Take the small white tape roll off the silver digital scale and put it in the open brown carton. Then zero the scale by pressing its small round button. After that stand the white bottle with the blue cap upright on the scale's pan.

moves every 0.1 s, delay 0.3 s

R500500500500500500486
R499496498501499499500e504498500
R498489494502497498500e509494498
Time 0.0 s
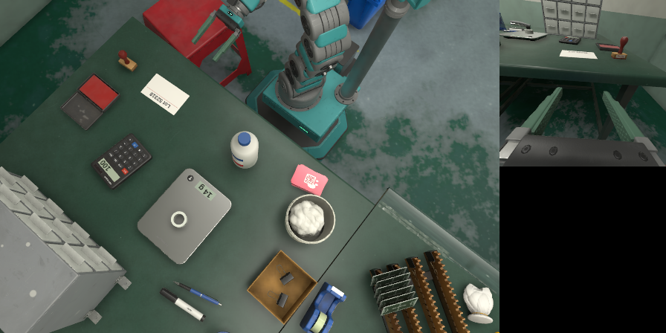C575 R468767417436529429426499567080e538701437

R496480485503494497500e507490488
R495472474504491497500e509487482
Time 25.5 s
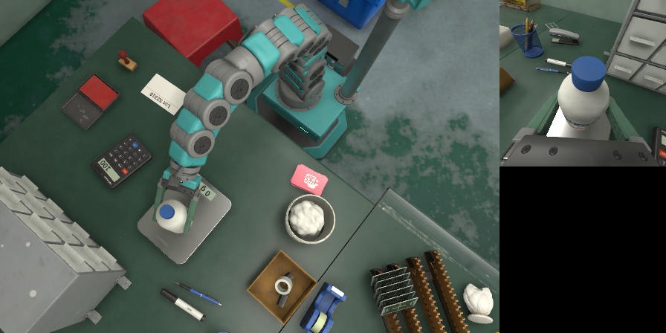C575 R455736280472561426406500535070e517690376

R500503501
R500502502
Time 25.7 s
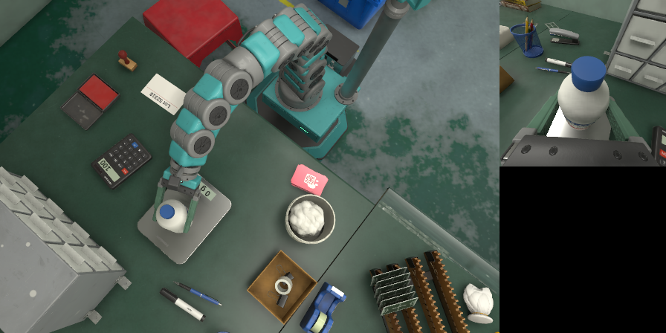C575 R455737279472561426406500535070e517690376

R500501502
R500501501
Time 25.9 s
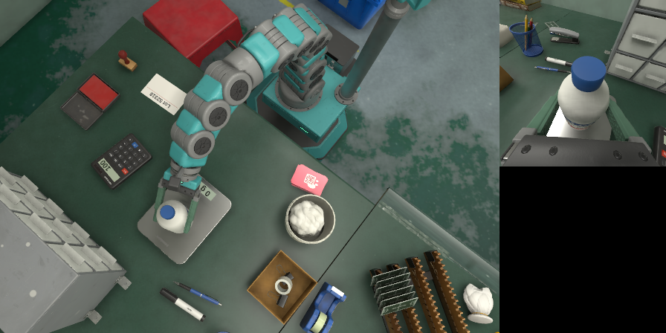C575 R456738279472561426406500535070e517691376

R499501501
R499502501
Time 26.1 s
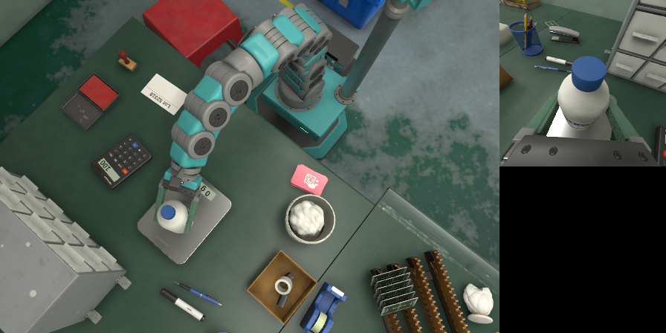C575 R456739280472561426406500535070e517691376

R500499501
hold
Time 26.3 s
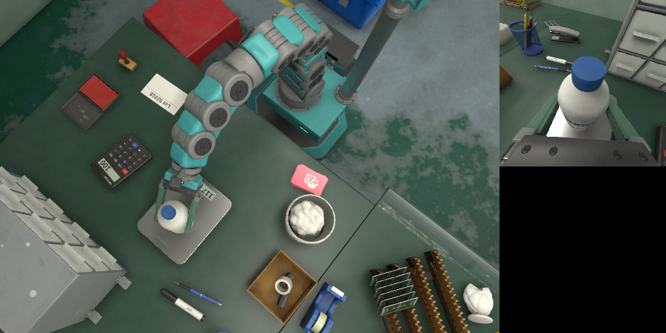C575 R456739280472561426406500535070e517691376

hold
hold
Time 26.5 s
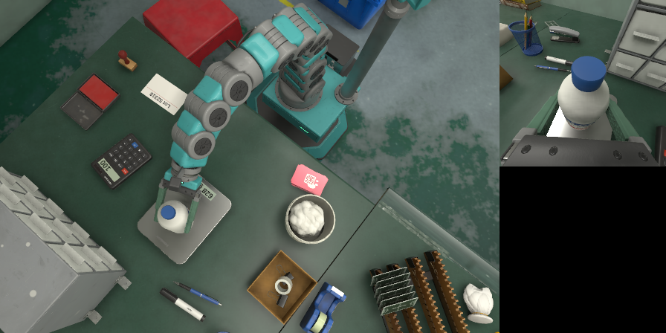C575 R456739280472561426406500535070e517691376

hold
hold
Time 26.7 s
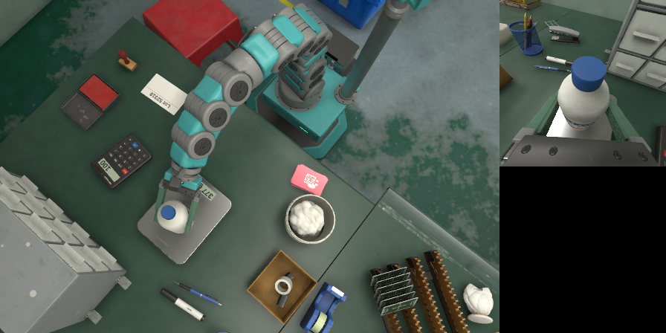C575 R456739280472561426406500535070e517691376

R499499501500500500510
hold
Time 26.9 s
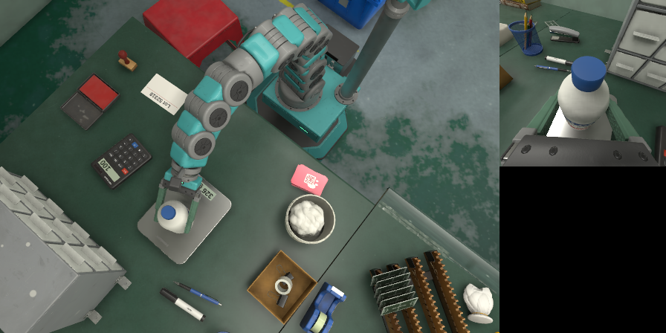C575 R456739280472561426406500535070e517691376

hold
hold
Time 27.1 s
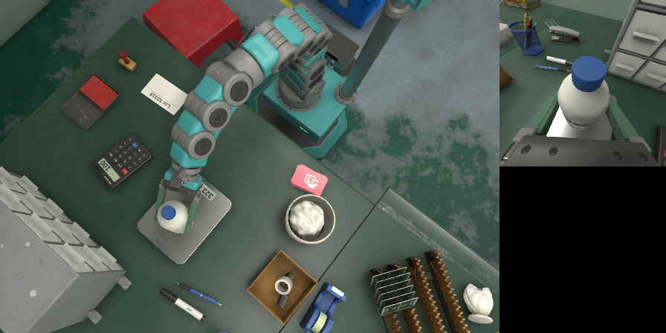C575 R456739279472561426406500535070e517691376

hold
hold
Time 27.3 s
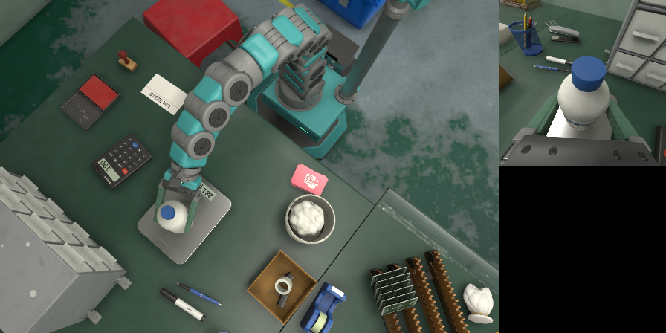C575 R455739279472561426406500535070e517691376

R500498502
R501496505
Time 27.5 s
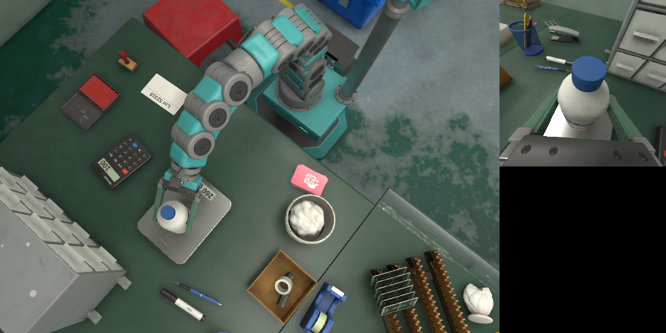C575 R455739279472561426406500535080e517691376

R503493508
R504489512
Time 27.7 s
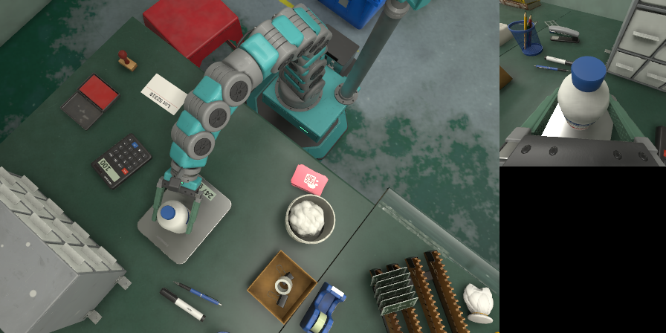C575 R455739280472561426406500535080e517691376

R505485516
R507481520
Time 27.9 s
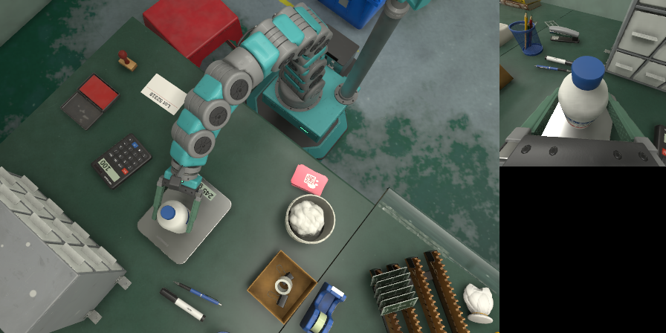C575 R456737281472561426406500535080e518690377

R508479523
R509477526
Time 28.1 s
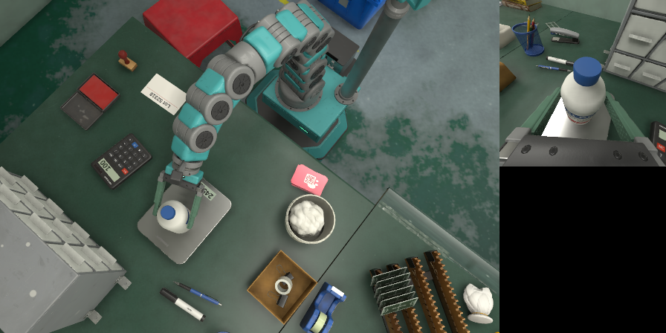C575 R457734284472560426406500535080e520688380

R509476526
R508478524
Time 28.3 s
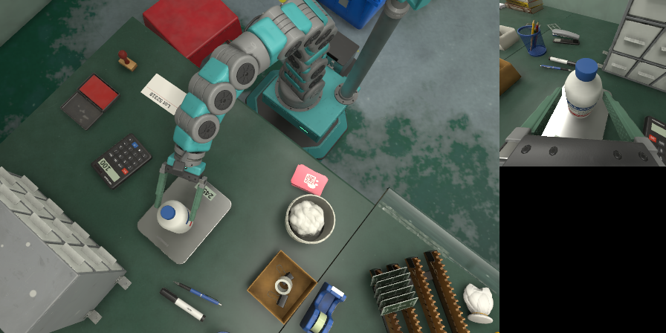C575 R459730289472561426406500535080e522686384

R506483519
R504488512
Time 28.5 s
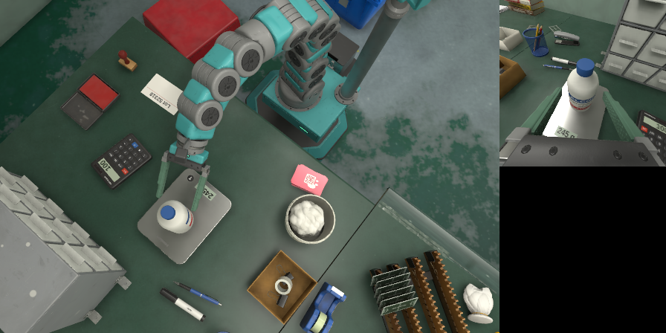C575 R461724295472560425406500535080e526684389

R502493507
hold
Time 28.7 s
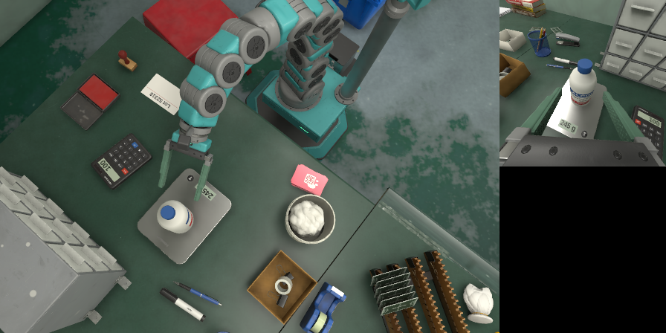C575 R463720299472560426406500535080e528683392

R500499502
hold
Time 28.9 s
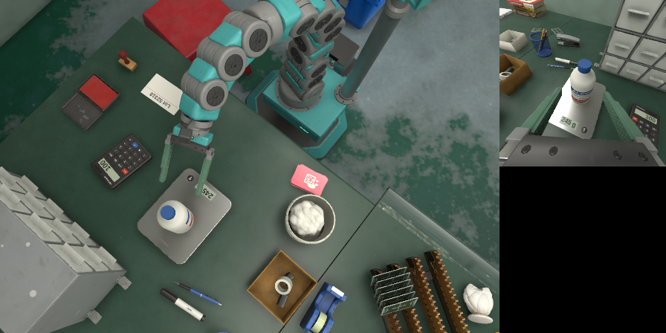C575 R463719301472561426406500535080e528682393

hold
hold
hold
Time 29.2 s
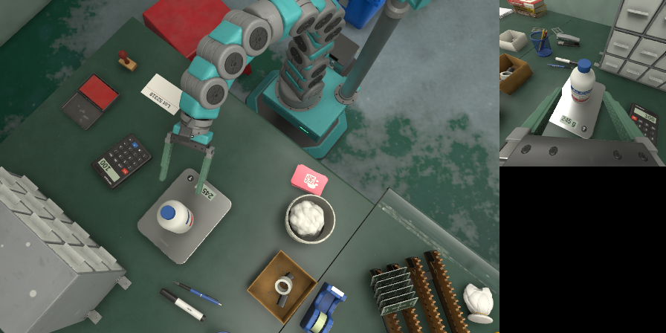C575 R463719301472561426406500535080e528682394

R500498501
hold
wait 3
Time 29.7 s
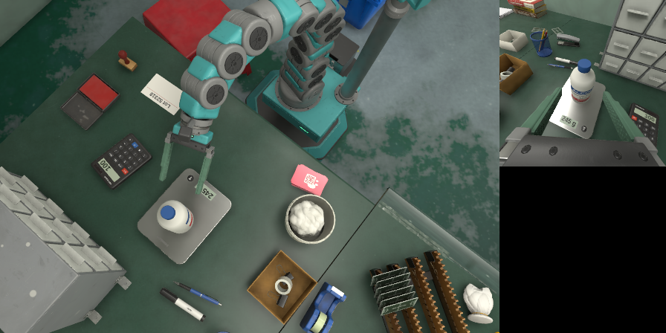C575 R464719301472561426406500535080e528682394

hold
hold
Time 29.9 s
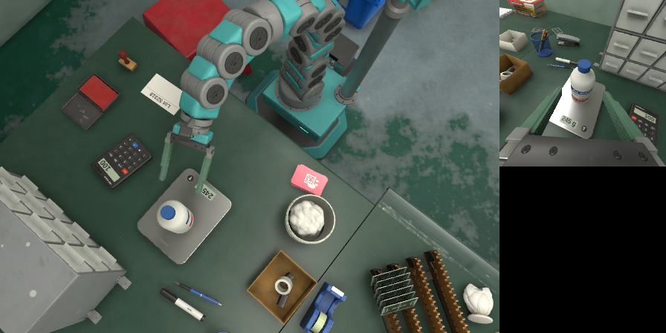C575 R464719301472561426406500535080e528682394

hold
hold
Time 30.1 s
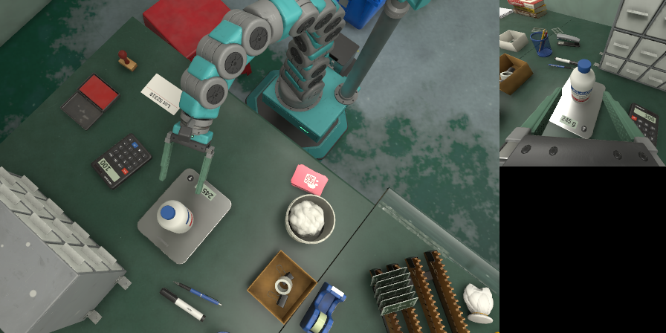C575 R464719301472561426406500535080e528682394

hold
hold
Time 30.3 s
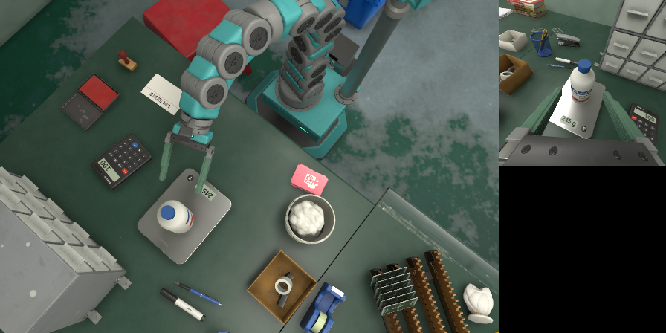C575 R464719301472561426406500535080e528682394

hold
hold
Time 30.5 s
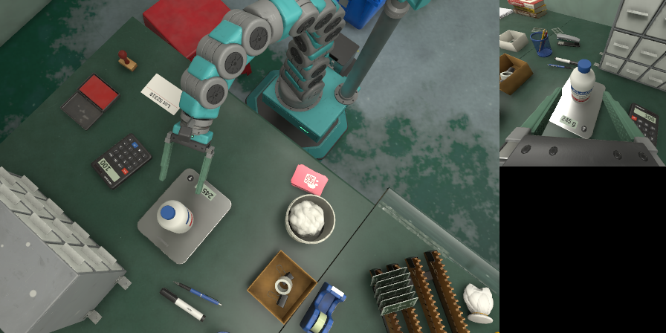C575 R464719301472561426406500535080e528682394

done
